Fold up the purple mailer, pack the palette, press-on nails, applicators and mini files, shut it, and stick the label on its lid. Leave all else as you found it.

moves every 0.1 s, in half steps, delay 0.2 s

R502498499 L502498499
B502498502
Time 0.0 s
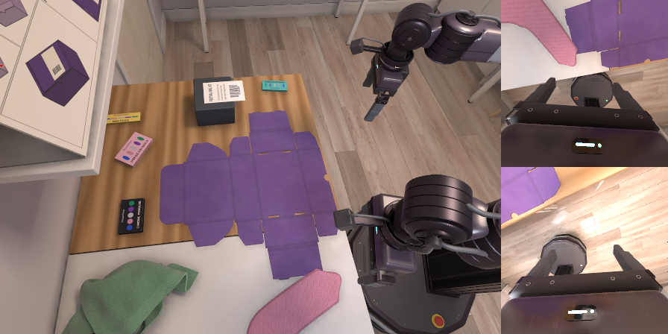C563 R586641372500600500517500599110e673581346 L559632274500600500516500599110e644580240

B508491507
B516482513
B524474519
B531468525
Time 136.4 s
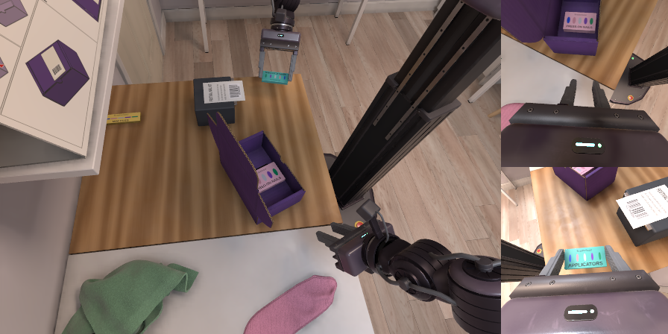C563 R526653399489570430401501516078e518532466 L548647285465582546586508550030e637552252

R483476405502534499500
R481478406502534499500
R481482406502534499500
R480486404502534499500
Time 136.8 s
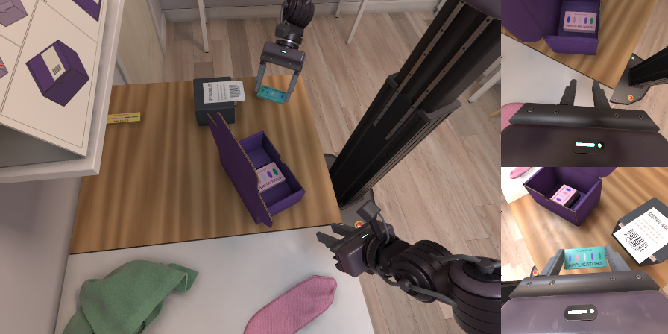C563 R521648378472571436409501541078e516538462 L548647285465582546586508550030e637552252

R482488403502532499500
R482492403502532499500e500574429
R481496406503534501500
R480498404503534501500
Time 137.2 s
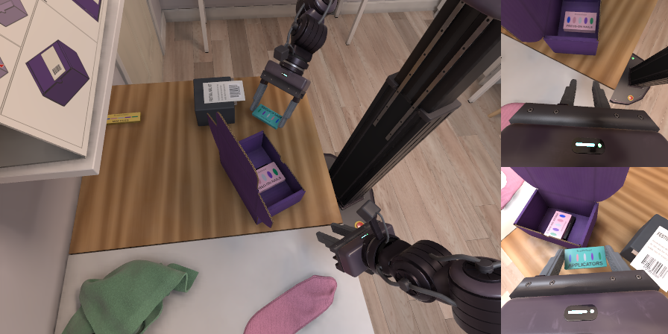C563 R517645356458573446422501563078e516552453 L548647285465582546586508550030e637552252

R483498405504534498500
R480498404504534498500e520560394
R484504411502532499500e521548391
R493534440500518500500
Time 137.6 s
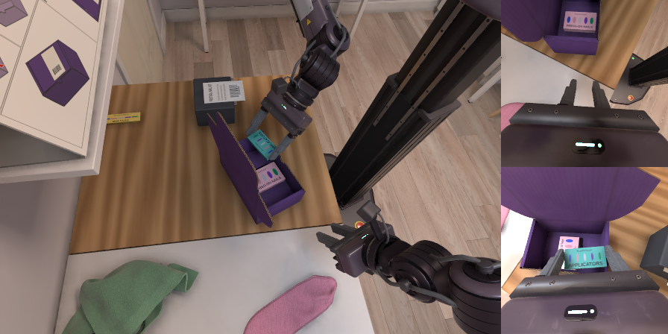C563 R512645334446574460441500581078e519568433 L548647285465582546586508551030e637552252

R503564476500506500500
R506562499
R505544504
R502528504
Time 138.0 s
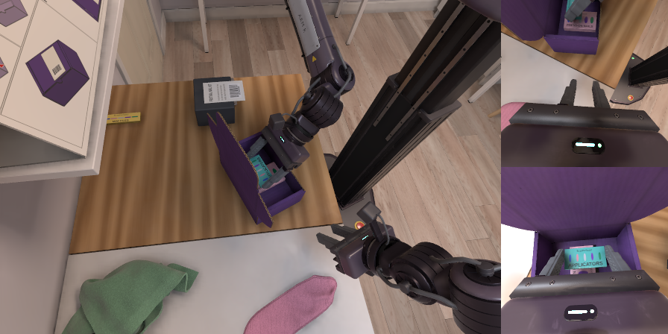C563 R511654323441574468452499588078e526577416 L548648285465582546586508551030e637552252

R501518502500498500514
R501508502
hold
hold
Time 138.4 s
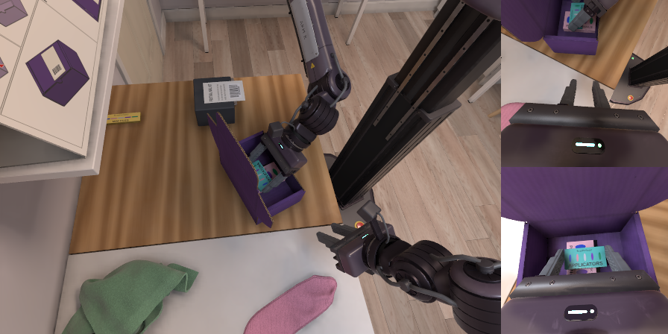C563 R511660323441574467451500587078e529578415 L548647285465582546586508550030e637552252

hold
R501498502
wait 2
R504476503
R506454506e481492510
